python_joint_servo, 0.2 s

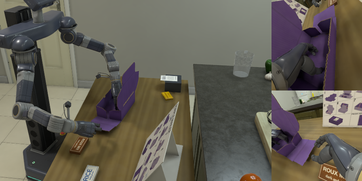R joints 59 48 -45 61 89 -83 -14, 535 -308 77, -15 74 -65, 98 20 1, 36, tips 15 21 124, 23 72 126, 6 73 125, -10 40 66, -21 39 59. L joints 33 61 -88 88 59 -54 2, 512 19 17, 2 1 -100, -61 79 0, 60, tips 14 -10 124, 24 -89 125, 6 -81 125, -10 -41 59, -22 -41 53. Torso joints 492. Base. Camera 1214 -1364 1008, -33 80 -50, 92 38 0
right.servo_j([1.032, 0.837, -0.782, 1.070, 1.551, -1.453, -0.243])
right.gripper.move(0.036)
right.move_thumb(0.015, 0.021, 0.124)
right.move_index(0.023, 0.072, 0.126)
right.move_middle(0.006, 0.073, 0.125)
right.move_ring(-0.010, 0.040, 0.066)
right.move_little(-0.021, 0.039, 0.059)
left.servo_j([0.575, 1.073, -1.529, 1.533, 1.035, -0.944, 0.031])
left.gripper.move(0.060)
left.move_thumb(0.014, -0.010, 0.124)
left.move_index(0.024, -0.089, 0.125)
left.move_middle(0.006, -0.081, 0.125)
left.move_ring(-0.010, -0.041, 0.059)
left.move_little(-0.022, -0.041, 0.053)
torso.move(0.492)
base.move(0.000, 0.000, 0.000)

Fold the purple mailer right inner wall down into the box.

right.servo_j([1.032, 0.814, -0.791, 1.005, 1.579, -1.428, -0.286])
right.move_index(0.024, 0.072, 0.125)
right.move_middle(0.006, 0.072, 0.125)
right.move_little(-0.021, 0.040, 0.059)
left.servo_j([0.578, 1.052, -1.551, 1.514, 1.022, -0.928, 0.017])
left.gripper.move(0.046)
left.move_thumb(0.015, -0.017, 0.124)
left.move_index(0.024, -0.084, 0.125)
left.move_ring(-0.010, -0.041, 0.060)
left.move_little(-0.021, -0.040, 0.054)
torso.move(0.491)
